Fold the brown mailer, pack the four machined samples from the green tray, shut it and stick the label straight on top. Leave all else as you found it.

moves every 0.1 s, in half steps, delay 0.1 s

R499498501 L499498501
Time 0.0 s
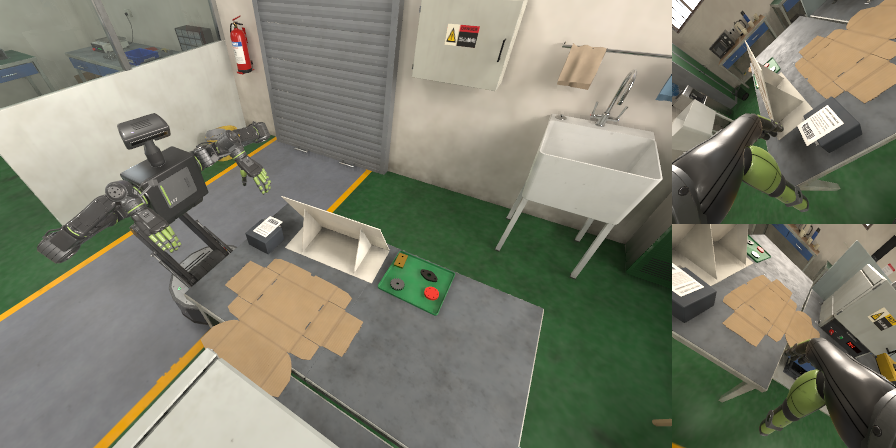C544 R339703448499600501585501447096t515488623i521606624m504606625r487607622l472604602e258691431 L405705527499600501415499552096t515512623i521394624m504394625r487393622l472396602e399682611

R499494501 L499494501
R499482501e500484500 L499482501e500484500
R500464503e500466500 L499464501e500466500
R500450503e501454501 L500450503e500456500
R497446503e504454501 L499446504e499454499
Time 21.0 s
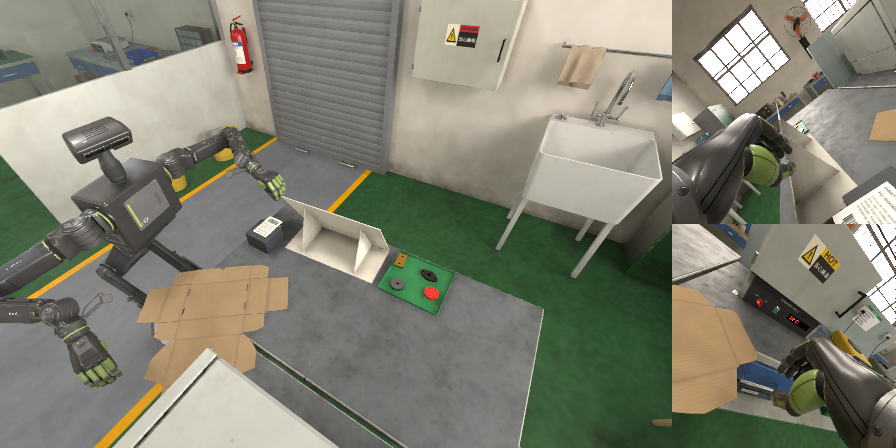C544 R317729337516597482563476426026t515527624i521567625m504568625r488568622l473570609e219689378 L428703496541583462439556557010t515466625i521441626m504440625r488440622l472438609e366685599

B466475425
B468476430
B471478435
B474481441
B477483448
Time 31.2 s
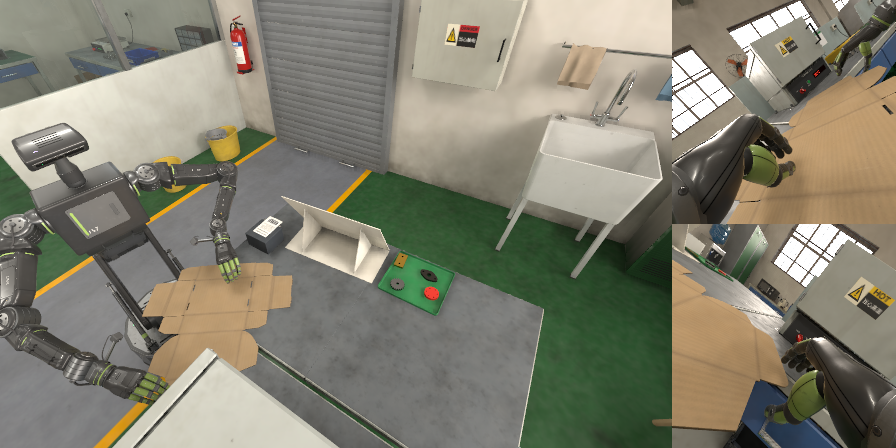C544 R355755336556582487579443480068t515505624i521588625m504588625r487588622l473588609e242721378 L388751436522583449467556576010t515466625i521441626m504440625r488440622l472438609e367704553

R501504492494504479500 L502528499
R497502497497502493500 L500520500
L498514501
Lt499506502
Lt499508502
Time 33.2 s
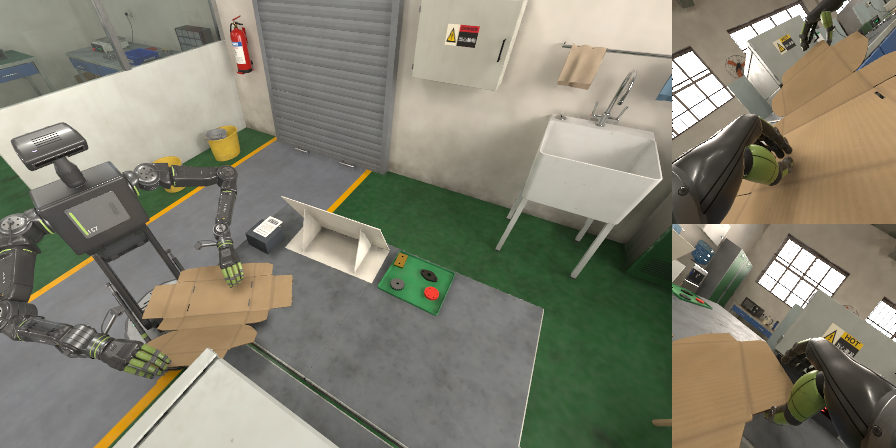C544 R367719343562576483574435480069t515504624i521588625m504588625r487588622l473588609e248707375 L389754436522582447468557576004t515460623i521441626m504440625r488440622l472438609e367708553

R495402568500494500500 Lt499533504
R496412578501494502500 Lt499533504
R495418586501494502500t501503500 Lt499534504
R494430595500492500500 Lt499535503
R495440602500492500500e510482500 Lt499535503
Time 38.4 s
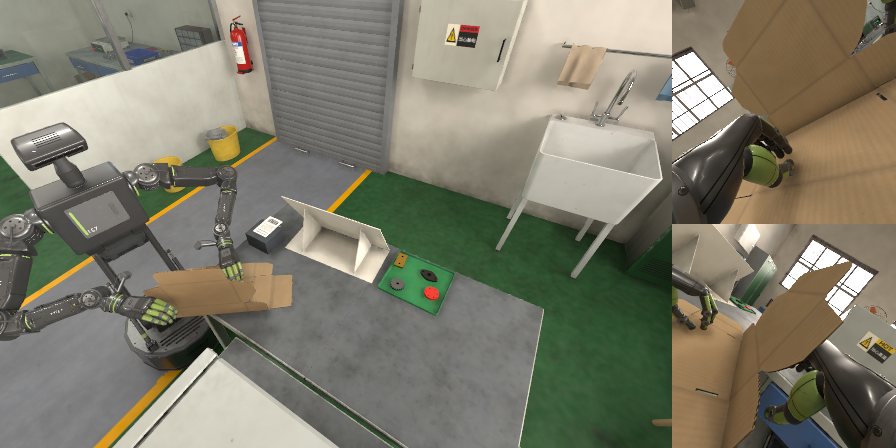C544 R345738389556582491581443487069t515504625i521588625m504588625r487588622l473589609e229721375 L389754436522582447468557576008t515464623i521441626m504440625r488440622l472438609e367708553

R410490487498504494500 L500438490509498505500
R423488465499488493500 L502442473517496512500t500514499
R434488443499478493500 L502450460523496515500t500479500
R443490435499474493500 L501460456524498517500t501470499
R453490438499474493500 L503466456524496517500t500473499e523448433
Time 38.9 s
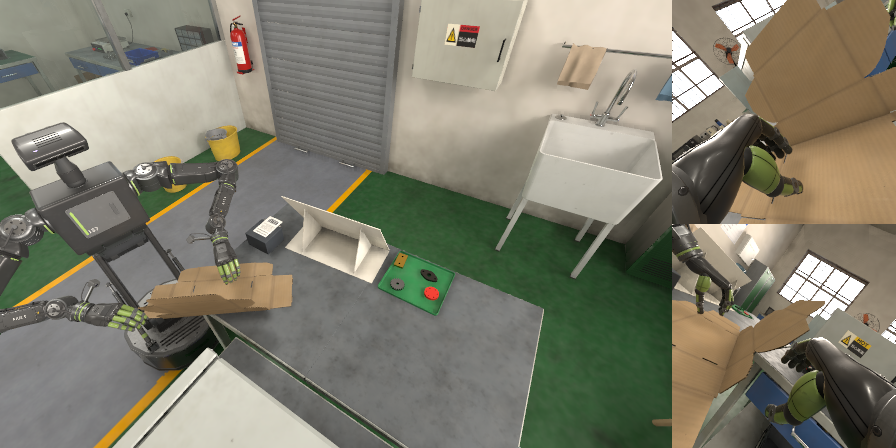C544 R323736379562578496578438495067t515506624i521588625m504588625r487588622l473589609e200711373 L390740429514591461461541582025t515480626i521441626m504440625r488440622l472438609e373693543

R471490457501486494500e477436488 L505466455527494517500e521446424
R488492482500496497500e491474495 L505464452527496517500t500494499
L501474469518498513500
L498486488
hold
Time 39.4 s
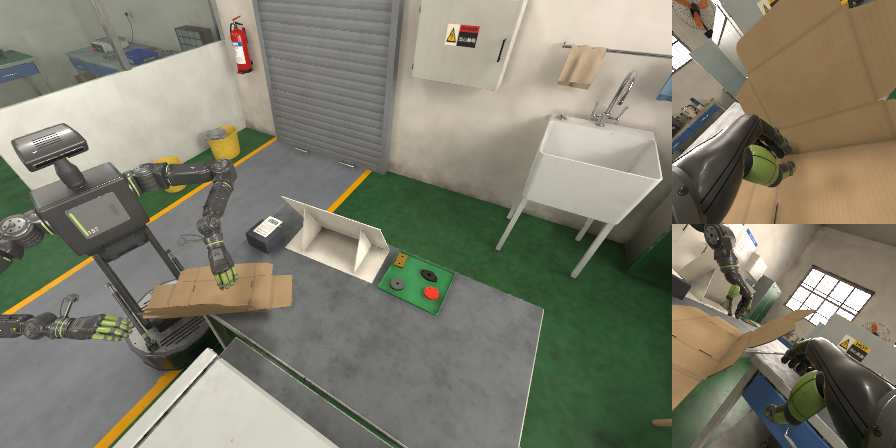C544 R319734373565576500576435499067t515506624i521588625m504588625r487588622l473589609e196702371 L390734420504598479455520587010t515466624i521441626m504440625r488440622l472438609e376683528

hold
hold
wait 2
R501500502 L498500501
hold
hold
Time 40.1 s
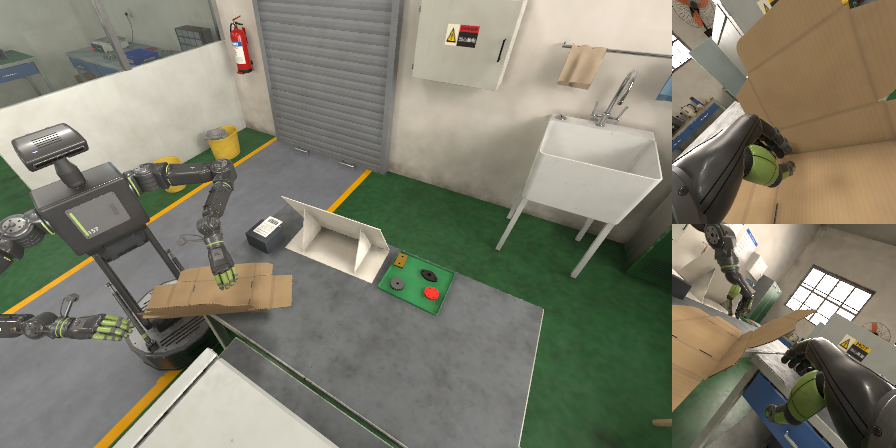C544 R320734373564576500576436499067t515506624i521588625m504588625r487588622l473589609e196702371 L390734420503598479454521587010t515466624i521441626m504440625r488440622l472438609e376683528

hold
B499502498
B496509492
B492520483
B489531473
B485541464
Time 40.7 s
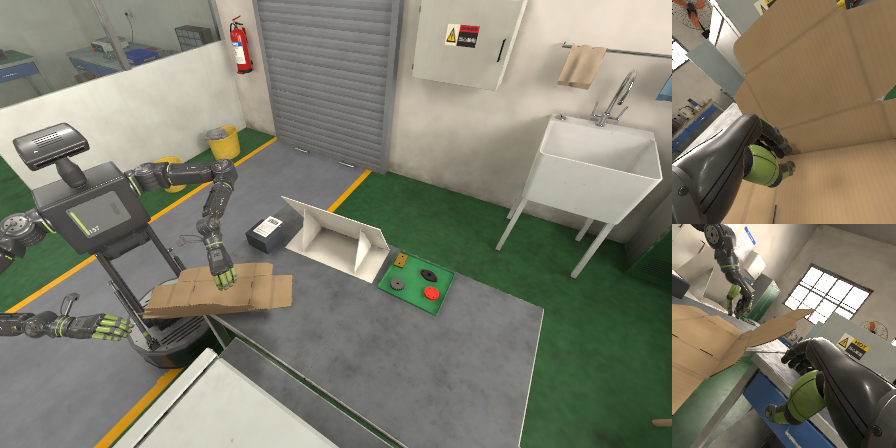C544 R318735376564576498576435496067t515506624i521588625m504588625r487588622l473589609e194702381 L389734420503598479458520588010t515466624i521441626m504440625r488440622l472438609e381683530

B482549457
B480556452
B479560449
B478562446
B478561446
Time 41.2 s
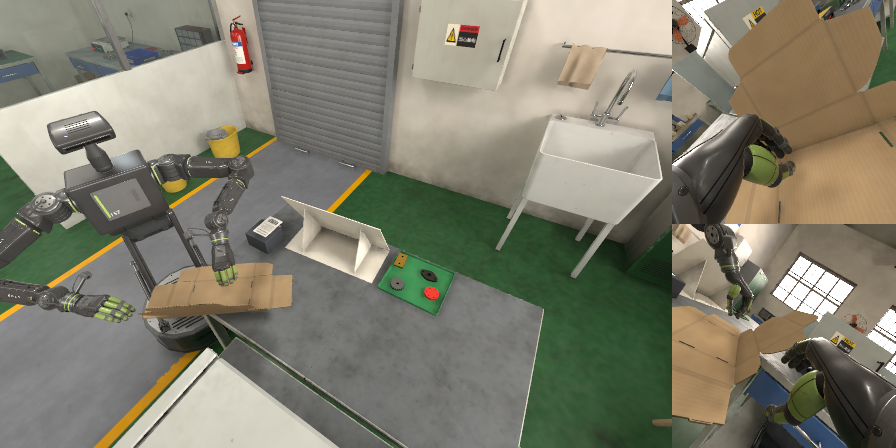C544 R312734394563576487575436484067t515506624i521588625m504588625r487588622l473589609e190702421 L390734425499598478473521594010t515466624i521441626m504440625r488440622l472438609e401683533

B479559448
B481555453
B483549458
B485540465
B489530473
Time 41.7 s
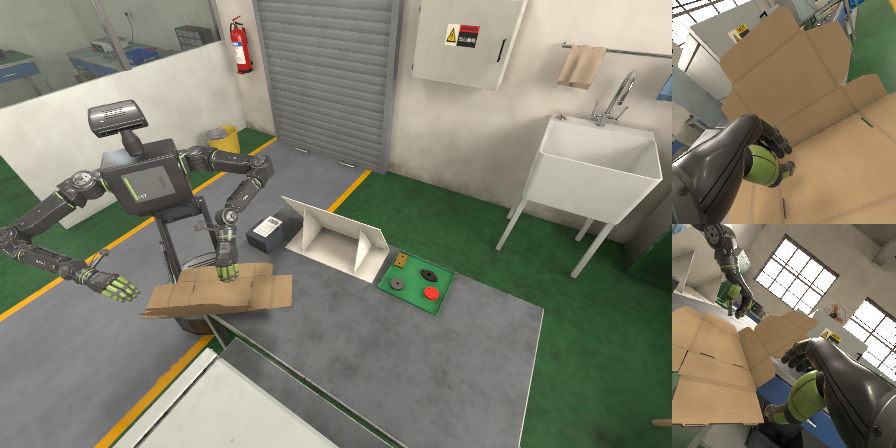C544 R309734412559577475571436471067t515506624i521588625m504588625r487588622l473589609e193702459 L391734429495598479490521597010t515466624i521441626m504440625r488440622l472438609e420683533

B493520483
B497509493
hold
hold
hold
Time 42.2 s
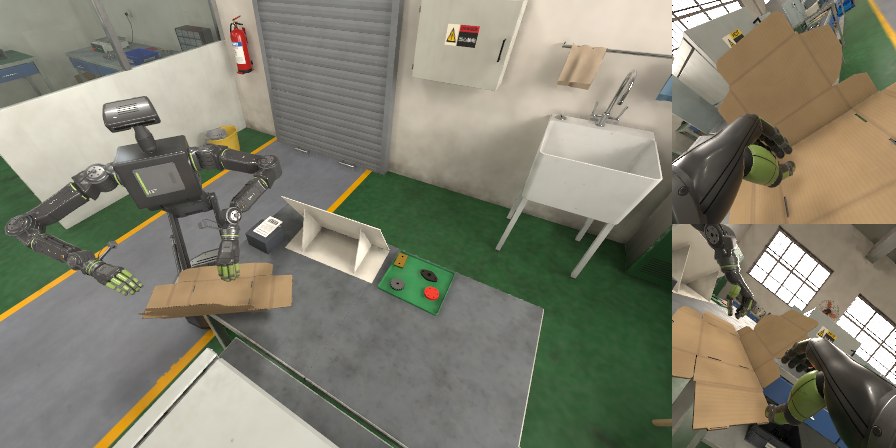C544 R308735416559576473569436468067t515506624i521588625m504588625r487588622l473589609e195702465 L391734429494598479495521598010t515466624i521441626m504440625r488440622l472438609e423683533

hold
hold
hold
R499498502
hold
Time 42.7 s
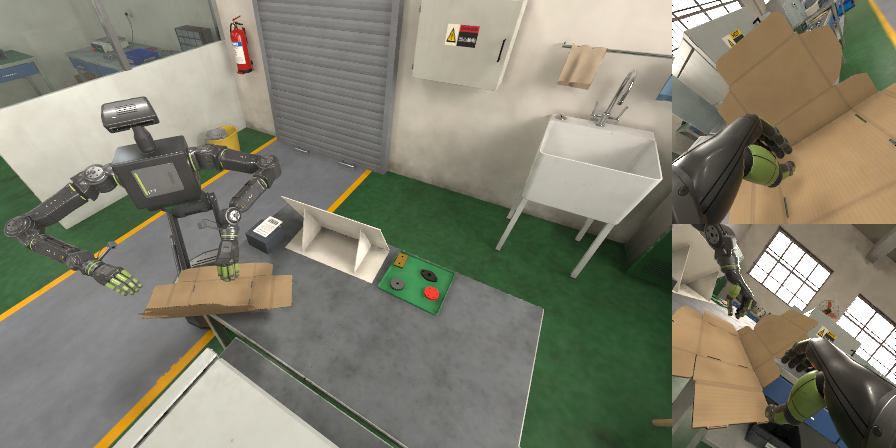C544 R308735416559577473569436468067t515506624i521588625m504588625r487588622l473589609e195702465 L391734429494598479494521598010t515466624i521441626m504440625r488440622l472438609e424683533

hold
R523500530498504499500 L496512476507510499500
R544504556499508497500 L496526451513518500500
R553508567499510497500e534596517 L493538443515520501500
R557504569497510496500 L494546450513518500500
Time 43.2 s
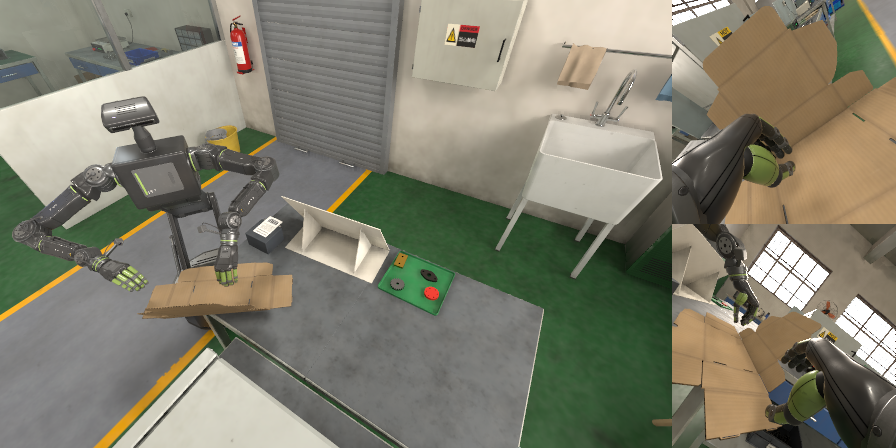C544 R313735422558576472568435466067t515506624i521588625m504588625r487588622l473589609e197712467 L391737424493599485501516599010t515466624i521441626m504440625r488440622l472438609e421683527

R561504575497510496500 L495554466508512497500
R561506578499512497500 L498562486503506499500
R561504578499512497500 L500556500
R563504579497512496500 L501538503
R561506578497510496500e588574535 L501524503
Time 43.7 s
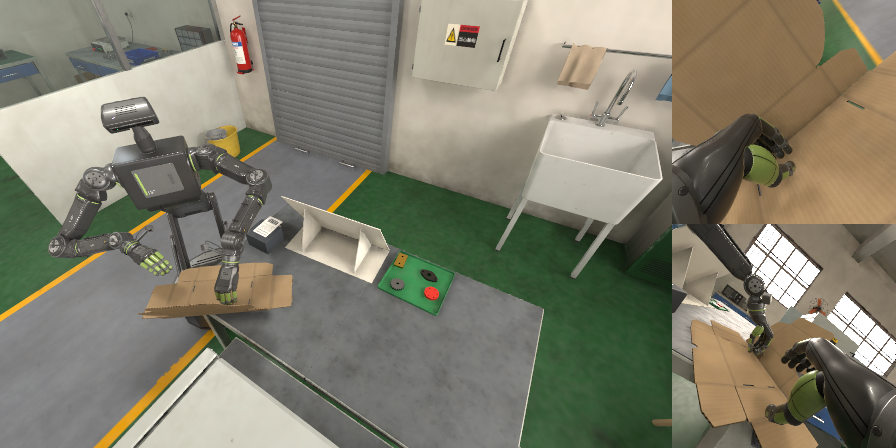C544 R331738443557574464563433460067t515506624i521588625m504588625r487588622l473589609e217740475 L390753417492599493511508599010t515466624i521441626m504440625r488440622l472438609e415692517

R562506576499510497500e590564539 L499520502e496504496
R562512572499510497500e591560550 L499522502
R562522567498512499500e587556564
R548546547498508499500e552542562
R530572515e511526550
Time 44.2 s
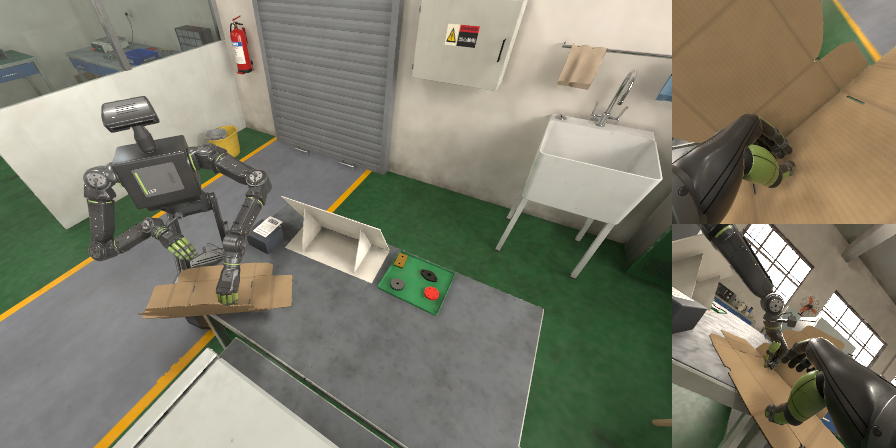C544 R347741462555572458558431456067t515506624i521588625m504588625r487588622l473589609e237754486 L390754417492599491511509599010t515465624i521441626m504440625r488440622l472438609e414691516

R513568497e492514529
R501532494e492504512 Lt499501501
Re497500501 Lt499501501
R499498497
hold
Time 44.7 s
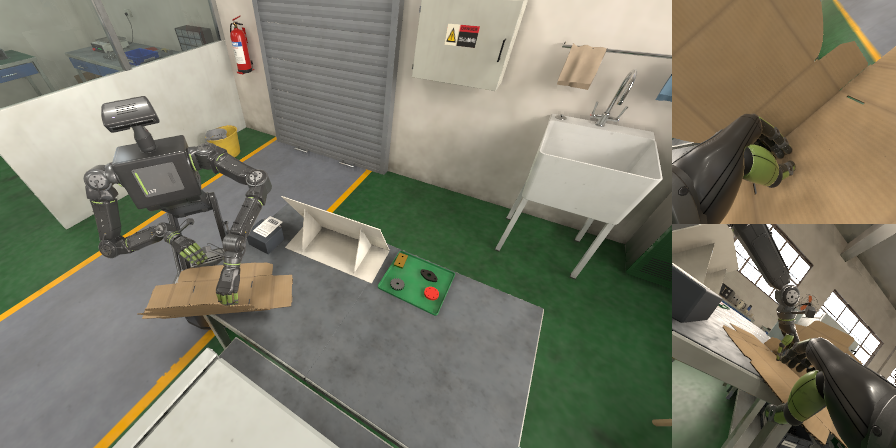C544 R351752464555572457557430456067t515506624i521588625m504588625r487588622l473589609e237757493 L390754417492599492511509599010t515466624i521441626m504440625r488440622l472438609e414691516

hold
R499500497 Lt499502500
R499500493
hold
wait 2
R503526490 L498530504t498501501
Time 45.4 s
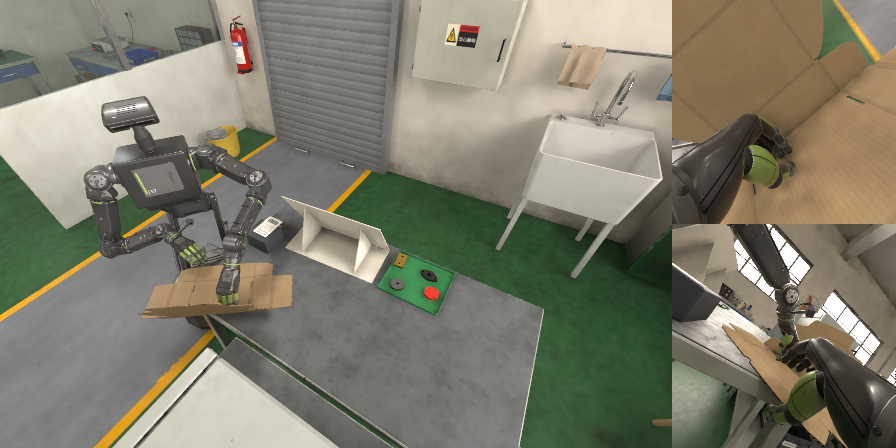C544 R351752463555572457557430456067t515506624i521588625m504588625r487588622l473589609e237757492 L390754417492599492511509599010t515466624i521441626m504440625r488440622l472438609e414691516

R507548481 L498536504
R512542468
R516518454e513492479 L499538502
R519502449e517486466
R518492451e517486466 Lt499503502
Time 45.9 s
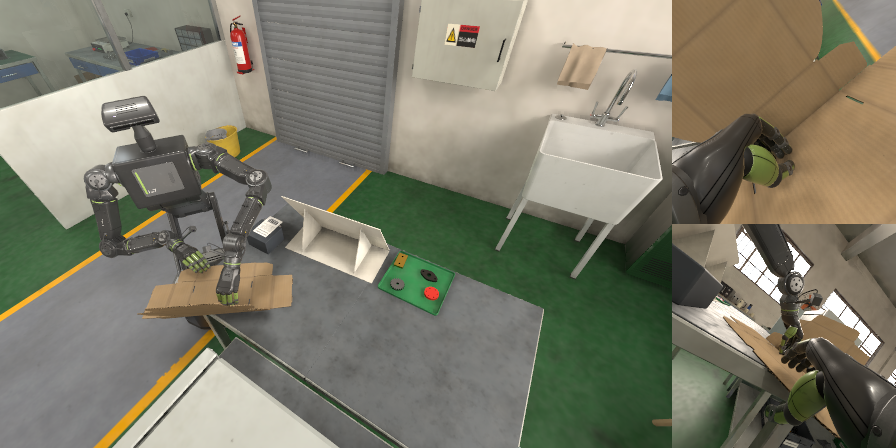C544 R353760458555572457557430456067t515506624i521588625m504588625r487588622l473589609e238757492 L390754417492599491510510599009t515465624i521441626m504440625r488440622l472438609e414692516

R512480468e514488473
R505470485e507488477 Lt499503502
R501458494500498500500 L499538502
R503452495500492500500 Lt499504501
R506448492500480500500t500503501
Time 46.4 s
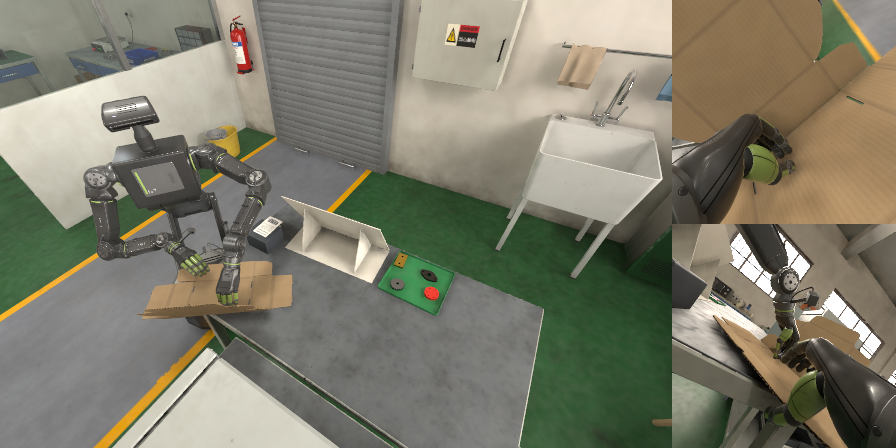C544 R355754451555572457557430456070t515503624i521588625m504588625r487588622l473589609e241754485 L390754417491599491511510599009t515464625i521441626m504440625r488440622l472438609e414692516

R511446488500470500500 Lt498505500
R514450480500464500500t500506501
R515456474500460500500t500507501 Lt498506501
R514464462499462502500t500508501
R511472452501468503500t499509501
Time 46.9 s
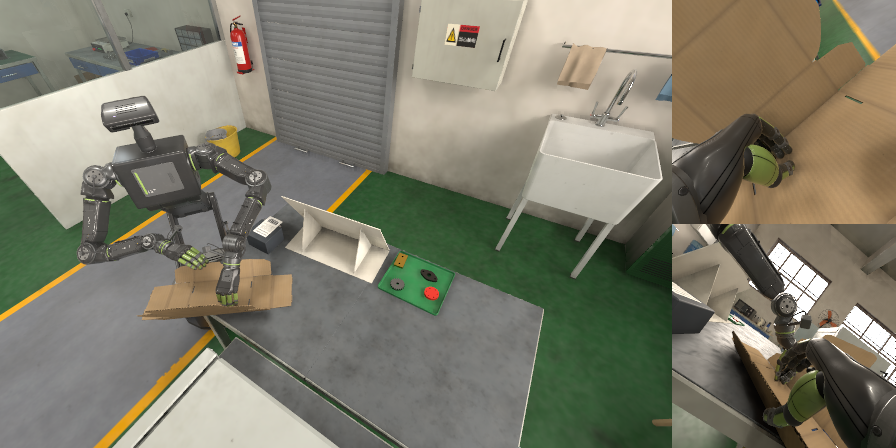C544 R358740447565571475567430475071t516502624i521588625m504588625r487588622l473589609e236734462 L390754417492599491511510599009t515465624i521441626m504440625r488440622l472438609e414692516

R508482444502480501500
R506492440t498508500
R505506442t497508500 Lt498509502
R505516446t495508500
R505520455 Lt498510502
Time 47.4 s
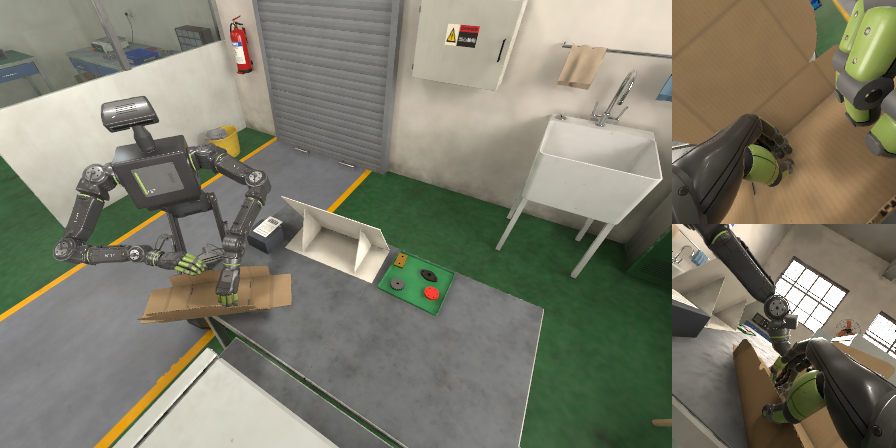C544 R360738434567572483570431482067t519507625i521588625m504588625r487588622l473589609e236720453 L390755416491599491511510599007t515462623i521441626m504440625r488440622l472438609e414692516

R504520466t493505499 Lt498511503
R504514479t492504499 Lt498512503
Rt492502499 Lt498513503
R501506494t492499499
Rt492498500 Lt498514503
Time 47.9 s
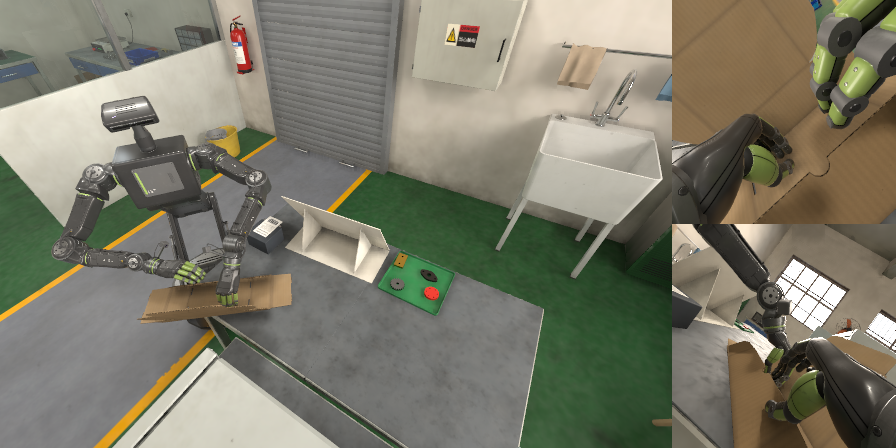C544 R360740429567572483570430482063t517511624i521588625m504588625r487588622l473589609e237719452 L390755416491599491510510599007t516463623i521441626m504440625r488440622l472438609e414692516

Rt492497500
Rt493497500 Lt497515503
Rt493496499
Rt494495499 Lt497516504
Rt494494499
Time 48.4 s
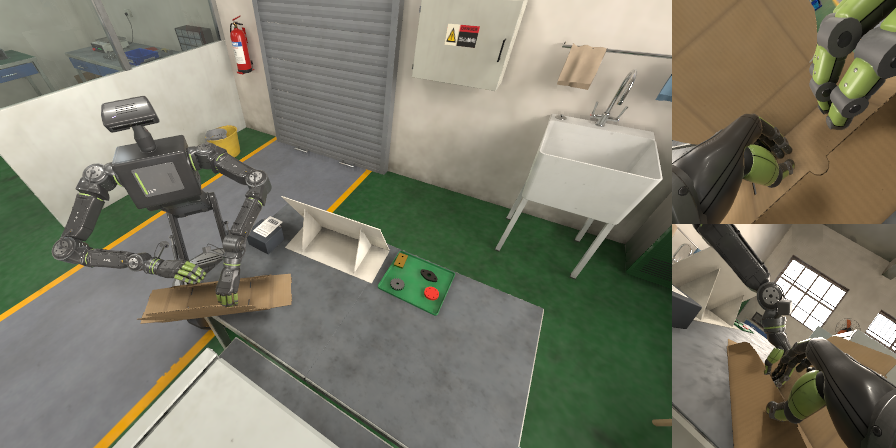C544 R361740429568572483569430482064t514510624i521588625m504588625r487588622l473589609e237719452 L390754416491599491510510599008t516463623i521441626m504440625r488440622l472438609e414692516

Lt497517503
Rt495494499
Rt495493499 Lt497517502
Lt497517503
Rt495493500 Lt497518503
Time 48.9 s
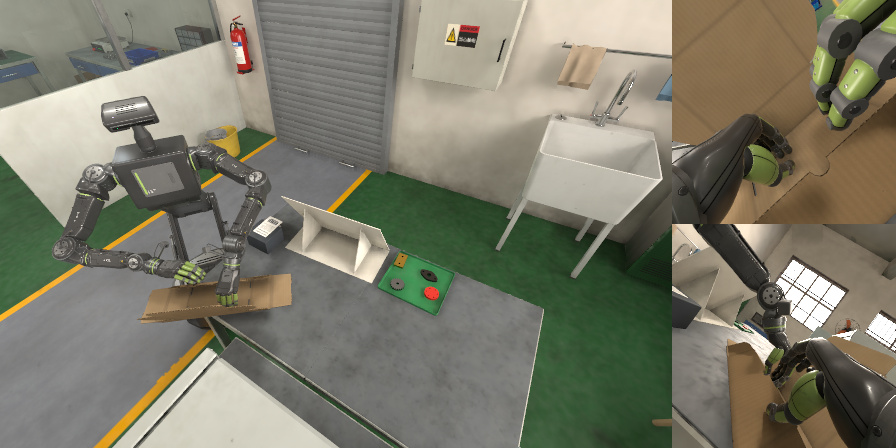C544 R361740429568572483569430482065t514508624i521588625m504588625r487588622l473589609e237719452 L390754416491599490510510599009t515464624i521441626m504440625r488440622l472438609e414692516

Rt496493500
Rt496493500
R498508495t497493499
Rt497493499
hold
Rt497493499 Lt496519502
hold
Rt498493499
